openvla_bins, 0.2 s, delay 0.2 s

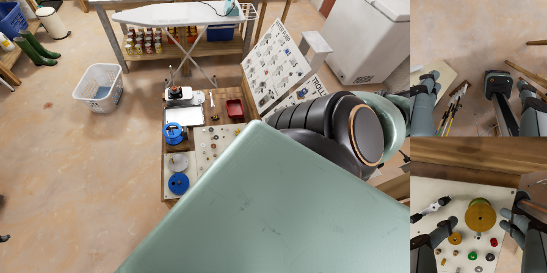R 205 133 848, 0 55 84, 28 80 -53, 72, tips 0 -45 146, 12 44 146, -12 44 146. L -599 326 489, 0 55 84, 64 -64 42, 126, tips 0 75 145, 12 -74 147, -12 -74 147. Base. Head -50 57. Camera 1674, 0 -55 -84

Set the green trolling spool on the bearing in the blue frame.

128 129 128 128 128 128 145 128 128 128 128 128 128 128 128 128 128 128 128 128 128 128 255 128 128 128 128 128 128 128 128 128 128 128 128 128 128
